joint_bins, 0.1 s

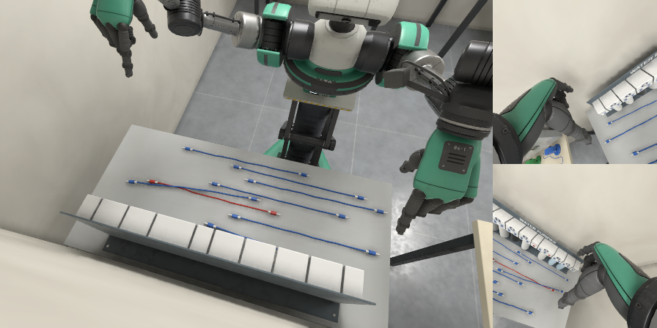R joints 133 53 -64 65 79 -115 9, 437 -406 650, 0 0 -100, 100 0 0, 72, tips 15 -12 123, 15 105 124, 6 44 75, -10 40 67, -21 39 60. L joints 115 15 -50 52 53 -105 22, 593 142 589, 2 5 -100, -100 4 -2, 71, tips 15 12 123, 15 -104 124, 6 -43 74, -10 -40 67, -21 -39 60. Torso joints 303. Base. Camera 811 -65 1022, -43 -14 -89, -27 96 -2

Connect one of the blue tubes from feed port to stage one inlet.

128 128 128 128 128 128 128 191 128 128 128 128 128 128 128 128 128 128 128 128 128 128 128 115 132 134 141 118 130 120 189 128 128 128 128 128 128 128 128 128 128 128 128 128 128 128 128 128 128 128
